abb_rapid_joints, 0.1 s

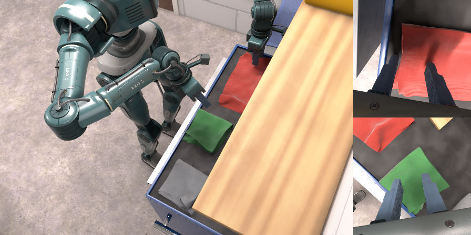R joints 97 60 -96 130 71 -72 12, 433 -186 527, 43 14 -89, 81 -50 31, 29. L joints 84 34 -97 94 84 -76 60, 490 128 415, 4 -7 -100, 0 -100 7, 39. Torso joints 499. Base. Camera 736 -675 1417, -34 39 -86, 86 49 -12
T_ROB_R: MoveAbsJ [97.4,60.4,-96.0,129.9,71.4,-71.6,11.8], vmax, fine, tool0;
T_ROB_R: g_MoveTo 28.6;
T_ROB_L: MoveAbsJ [84.4,34.4,-96.6,93.6,84.4,-76.1,59.9], vmax, fine, tool0;
T_ROB_L: g_MoveTo 39.0;
Set_torso [498.9];
Set_base [0.0,0.0,0.0];

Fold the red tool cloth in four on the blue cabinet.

T_ROB_L: MoveAbsJ [84.0,34.7,-96.8,93.8,84.1,-75.7,59.9], vmax, fine, tool0;
Set_base [0.0,0.1,0.0];
